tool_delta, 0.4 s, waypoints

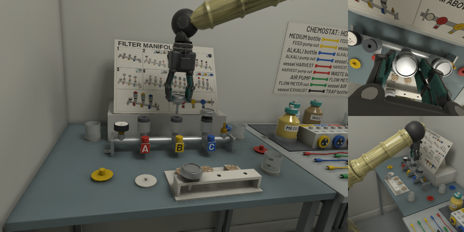R 28 156 749, 0 100 0, 98 1 21, 56. Camera 362, 2 29 96, 100 -8 0

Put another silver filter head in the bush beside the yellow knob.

R498500503500500500495
